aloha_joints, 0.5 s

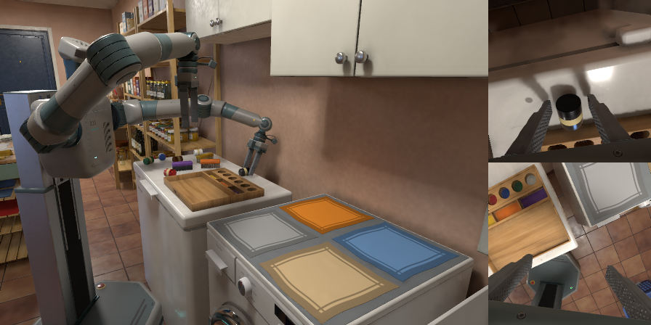R joints 123 28 -91 101 -58 98 -104, 513 -95 347, 0 0 -100, 0 -100 0, 128. L joints 97 31 -124 46 -50 91 37, 694 368 24, -34 -20 -92, 51 -86 0, 63. Torso joints 662. Base. Camera 771 -1190 505, -6 96 -27, 100 6 0
[1.685, 0.549, -2.162, 0.802, -0.864, 1.584, 0.649, 0.49, 2.151, 0.483, -1.582, 1.771, -1.015, 1.715, -1.815, 1.00, 0.662, 0.000, 0.000, 0.000]

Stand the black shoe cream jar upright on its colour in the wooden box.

[1.687, 0.552, -2.163, 0.811, -0.866, 1.579, 0.653, 0.41, 2.151, 0.483, -1.582, 1.771, -1.015, 1.715, -1.816, 1.00, 0.662, 0.000, 0.000, 0.000]
